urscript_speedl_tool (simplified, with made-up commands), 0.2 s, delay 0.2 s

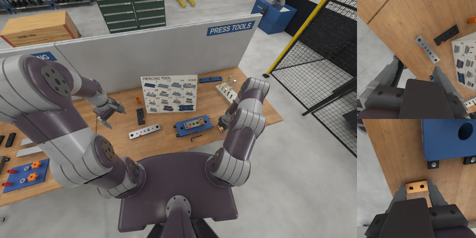R 336 849 410, 0 100 0, -35 0 94, 56. L -332 550 321, -1 100 1, 50 0 86, 94. Base. Camera 863, 0 86 50, 100 0 0

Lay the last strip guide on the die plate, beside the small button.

right: speedl(in_tool([0.103, 0.041, -0.155, 0.00, 0.00, 0.02]), a=5)
right: rq_move(132)
left: speedl(in_tool([-0.002, 0.001, -0.001, 0.00, 0.00, 0.00]), a=5)
left: rq_move(0)
set_base([0.000, 0.000, 0.00])
